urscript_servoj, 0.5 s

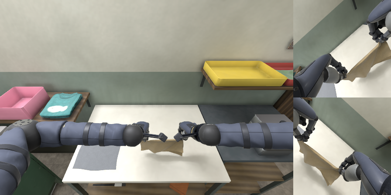R joints 85 53 -115 120 29 -53 86, 496 -171 159, 3 5 -100, 99 16 4, 0, tips 16 48 122, 18 59 126, 3 46 121, -10 43 56, -22 42 51. L joints 70 26 -96 111 27 -76 87, 495 7 159, 4 -5 -100, -99 15 -5, 0, tips 14 -40 125, 25 -49 125, 6 -52 126, -10 -43 56, -22 -42 51. Torso joints 801. Base. Head 0 40. Camera 135 0 722, 77 0 -64, 0 -100 0
servoj([1.4843, 0.9199, -2.0029, 2.1012, 0.5017, -0.9336, 1.5046]) # right
rq_move(255) # right
set_thumb([0.016, 0.048, 0.122]) # right
set_index([0.018, 0.059, 0.126]) # right
set_middle([0.003, 0.046, 0.121]) # right
set_ring([-0.010, 0.043, 0.056]) # right
set_little([-0.022, 0.042, 0.051]) # right
servoj([1.2131, 0.4585, -1.6737, 1.9446, 0.4794, -1.3202, 1.5271]) # left
rq_move(255) # left
set_thumb([0.014, -0.040, 0.125]) # left
set_index([0.025, -0.049, 0.125]) # left
set_middle([0.006, -0.052, 0.126]) # left
set_ring([-0.010, -0.043, 0.056]) # left
set_little([-0.022, -0.042, 0.051]) # left
set_torso([0.801])
set_base([0.000, 0.000, 0.0000])
set_head([-0.0007, 0.6968])

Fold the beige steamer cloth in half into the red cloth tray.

servoj([1.5128, 0.8936, -1.9798, 2.1164, 0.5536, -0.9748, 1.4966]) # right
set_thumb([0.019, 0.071, 0.108]) # right
set_index([0.020, 0.037, 0.117]) # right
set_middle([0.005, 0.040, 0.117]) # right
set_ring([-0.010, 0.044, 0.056]) # right
set_little([-0.021, 0.042, 0.051]) # right
servoj([1.2436, 0.4973, -1.6565, 1.9821, 0.5201, -1.3271, 1.5060]) # left
set_thumb([0.016, -0.056, 0.120]) # left
set_index([0.022, -0.042, 0.123]) # left
set_middle([0.006, -0.046, 0.123]) # left
set_ring([-0.010, -0.042, 0.056]) # left
set_little([-0.021, -0.042, 0.051]) # left
set_base([0.000, 0.000, -0.0002])
set_head([0.0013, 0.6969])
